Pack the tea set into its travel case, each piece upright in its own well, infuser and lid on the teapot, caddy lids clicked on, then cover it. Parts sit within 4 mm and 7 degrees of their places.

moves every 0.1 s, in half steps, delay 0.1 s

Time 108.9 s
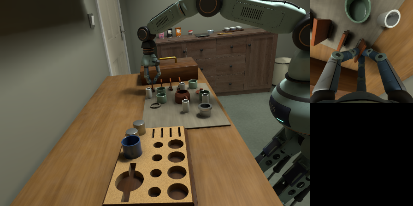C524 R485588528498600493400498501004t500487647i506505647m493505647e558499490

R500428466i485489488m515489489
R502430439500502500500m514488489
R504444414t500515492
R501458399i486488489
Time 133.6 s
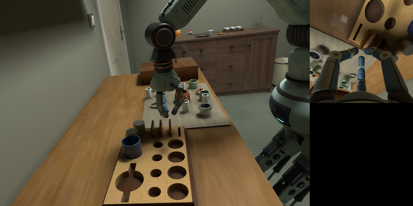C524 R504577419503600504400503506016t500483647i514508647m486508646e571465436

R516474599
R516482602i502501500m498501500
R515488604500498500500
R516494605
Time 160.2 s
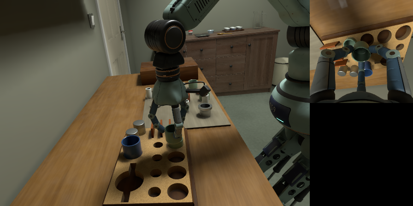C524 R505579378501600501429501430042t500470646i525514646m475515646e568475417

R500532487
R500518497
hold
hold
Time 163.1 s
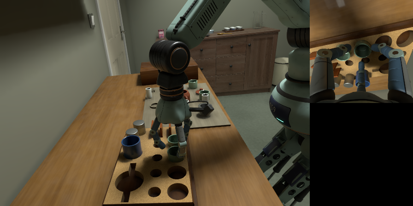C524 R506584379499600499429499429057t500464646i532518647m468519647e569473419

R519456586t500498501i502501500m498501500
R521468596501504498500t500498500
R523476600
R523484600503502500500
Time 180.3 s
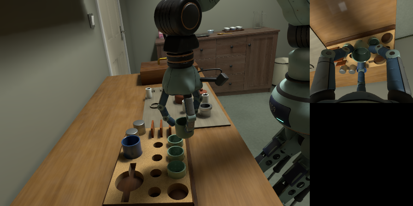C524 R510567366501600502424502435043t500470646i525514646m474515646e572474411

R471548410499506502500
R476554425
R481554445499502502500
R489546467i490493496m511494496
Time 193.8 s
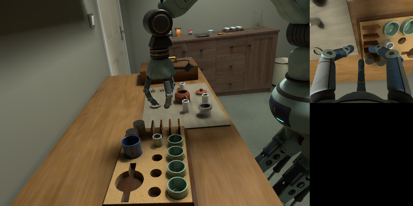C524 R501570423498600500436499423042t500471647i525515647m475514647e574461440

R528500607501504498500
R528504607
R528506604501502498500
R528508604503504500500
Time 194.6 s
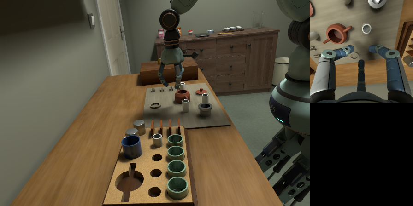C524 R514573469499600500433499426043t500471647i525515647m474515647e581456458

R526520603501502498500
R528522604501504498500
R529524603
R527526598502502501500
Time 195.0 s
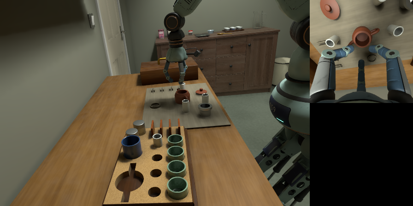C524 R520578492500600500432500427043t500471647i525515647m474515647e580458468

R524526590502504501500
R521526572
R513524547
R506516524
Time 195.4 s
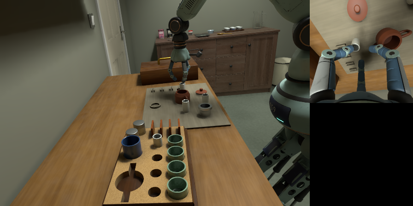C524 R525583510499600500430499428043t500471647i525515647m474515647e578462476

hold
R500500500
hold
hold
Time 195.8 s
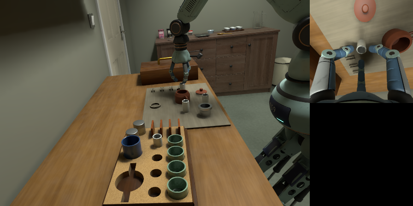C524 R526585511499600500430500428043t500471647i525515647m474515647e578463476

R500510500
R500520500
R500524500
R500524500t500506500i495497500m505497500
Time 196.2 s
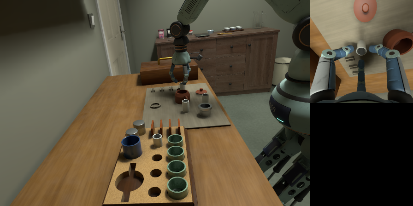C524 R526588512499600500430500428043t500471647i525515647m474515647e576464477

R500522500t500503499i498499499m502499499
R500516500t500505498i494496498m507496498
R500508500t500505500i496497500m504498500
Rt500503501i497498501
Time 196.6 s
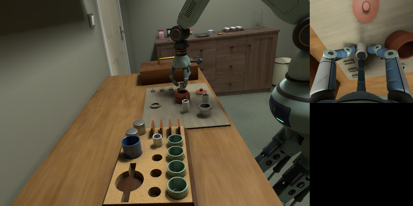C524 R526592512499600500430500428031t500477646i520512646m480512646e575466478

Rt500503501i498499501m502499501
R500500500t500504500i496498500m504498500
R500498500t500502499i498499499m502499499
R498486499t500505498i494496497m506497497
R498468496t500507496i490494495m509495495
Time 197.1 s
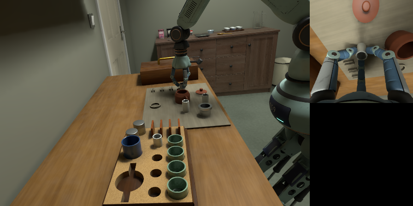C524 R526591511499600500430500428026t500480647i518511647m482511646e575465478

R497448487t500507497
R493432474
R487424453500496500500m508495497
R483428433498492499500
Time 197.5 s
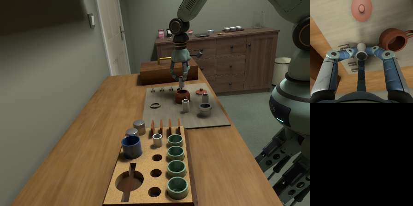C524 R524579507499600501430500428023t500481646i517510646m483510645e581458472

R479440420498492499500t500507497i490494495m509495496
R477450413500492500500
R478460408500490500500
R477468403498490499500
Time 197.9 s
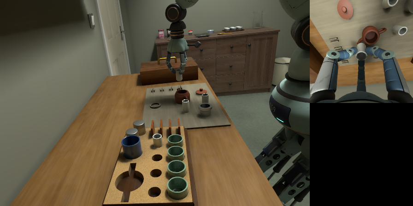C524 R520566490499600501435500424023t500480646i517510646m483510646e586453462

R474474400498490499500
R474478400500490500500
R474484400499490502500
R475488399497490500500
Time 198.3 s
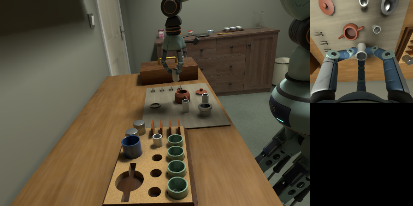C524 R515561468500600501441501419023t500480646i517510646m483510646e586452454

R475492399498490499500
R475496399500490500500
R475500399499490502500
R474500397499488502500
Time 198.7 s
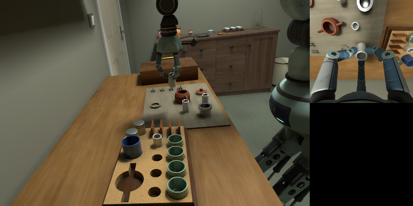C524 R509559446500600502448501415023t500480646i517510646m483510646e583454447

R474504400497490500500
R474508400497490500500
R475510399499490502500
R477512400500490500500
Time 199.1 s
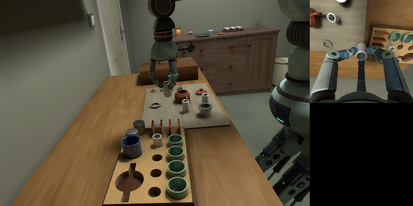C524 R503560423499600501455500411023t500480646i517510646m483510646e578459439

R476516401500490500500
R476522401497490500500
R476526401497490500500
R477530403499490502500
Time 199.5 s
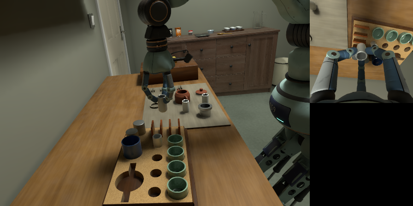C524 R498564402500600501461501408023t500480646i517510646m483510646e570467429

R477540405499490502500
R478546414499490502500
R484552429
R489550451499496502500
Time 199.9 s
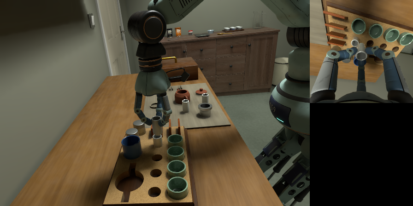C524 R493573382499600501468501405023t500480646i517510646m483510646e564480418

R492544472
R496534486
R500518494
hold
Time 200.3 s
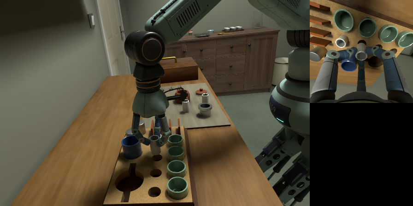C524 R491582376499600501469500405023t500480646i517510646m483510646e561485415

hold
hold
R500502503
R500506503498500499500
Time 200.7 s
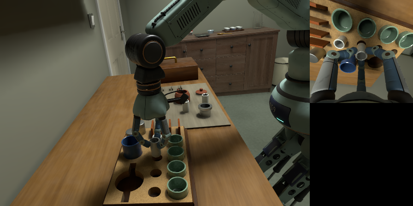C524 R492582376499600500469500405023t500480646i517510646m483510646e561485415

R502514501
R500520500
R500522500
R500522500
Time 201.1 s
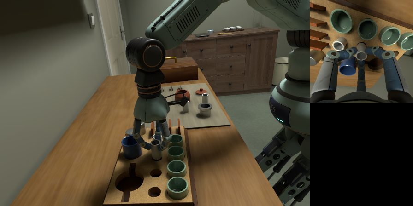C524 R492585376499600500469500405023t500480646i517510646m483510646e561487415

R500520500
R500514500
R500508500
hold
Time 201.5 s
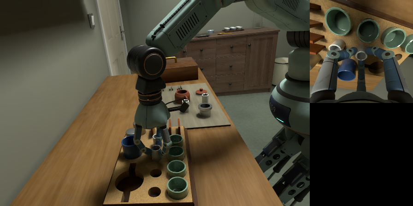C524 R492589376499600500469500405023t500480646i517510646m483510646e560488414

hold
Rt500506498i493495497m507495497
Rt500502499i498498499m502498499
Rt500499500i501501500m499501500
Rt500497500i503502500m497502500
Rt500497500
hold
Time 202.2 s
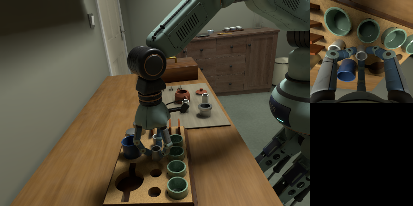C524 R492589376499600500469500405029t500478646i520511646m480511646e560488414

R500498500t500496500i503502500m497502500
R500484503i503502500m497502500
R502468507t500497501m497502501
R508452522501502498500i502501501
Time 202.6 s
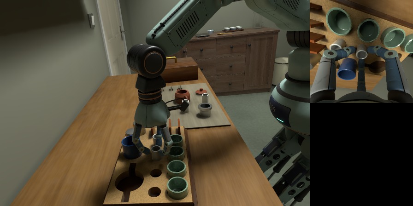C524 R492586377499600500469499405036t500474646i522513646m478513646e561486415

R517444543501504498500
R524448567500506500500t500499500
R532460587500508500500t500497500i502501500m498501500
R535474595501510498500
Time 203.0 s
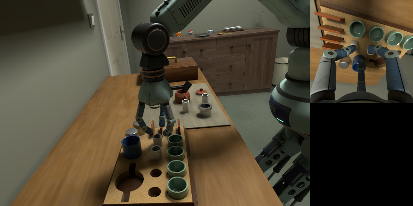C524 R497575391499600500465499406039t500472647i524514647m476514647e567473424

R537486599501510498500
R539494600501510498500
R539500600501510498500
R537506599500510500500
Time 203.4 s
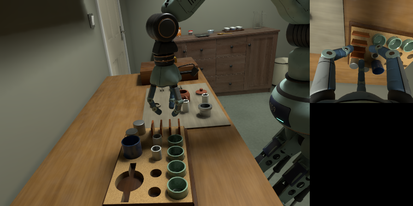C524 R506574412500600500458500409043t500470647i525515647m475515647e574463435

R536508598500510500500
R537512599501510498500
R537516599501510498500
R536520598503510500500
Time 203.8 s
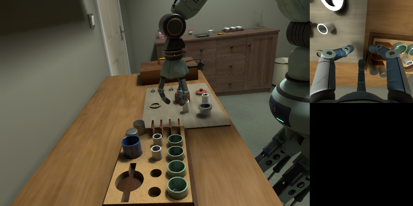C524 R514576434500600499451499413043t500470647i525515647m475515647e579457444

R535522595503510500500
R535526586501510498500
R529526574500508500500
R520524554
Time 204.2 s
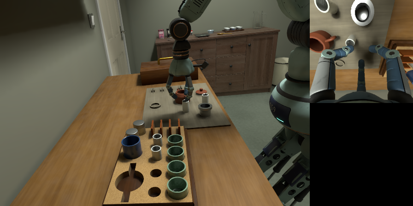C524 R521582453500600499445499416043t500470647i525515647m475515647e580456451

R511520533503502500500
R506514515
hold
hold
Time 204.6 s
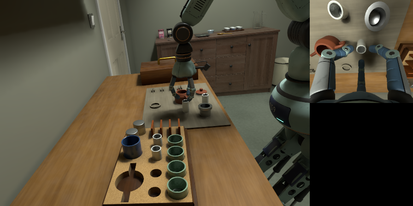C524 R523585457500600501445500417043t500470647i525515647m475515647e579457453

hold
R500510500
R501520498
R501524498
R500522500t500507500i495497500m505497500
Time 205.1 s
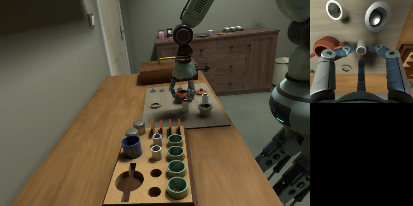C524 R523587457500600501445500417043t500470647i525515647m475515647e577458453

R500520500t500503499i498499499m502499499
R500518500t500506498i493496498m507496498
R500510500t500505500i496497500m504497500
Rt500504501i497498501m503498501
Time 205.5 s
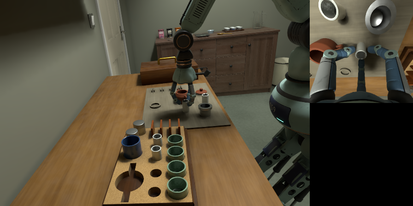C524 R523592457500600501445500417032t500476646i521512646m479512646e575460453

Rt500503501i498499501m502499501
Rt500504500i496498500m504498500
R500498500t500503498i496498498m504498498
R498486499t500506497i492496496m508495496
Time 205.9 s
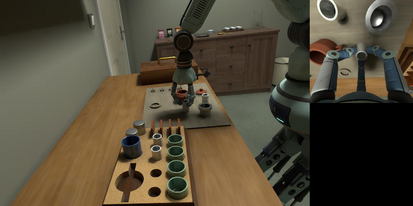C524 R523592457500600501445500417026t500479647i518511647m482511647e575460453

R496470492t500508496i490494494m511494494
R492456472
R486448452i491494496m510495495
R477448431498498499500i492495496
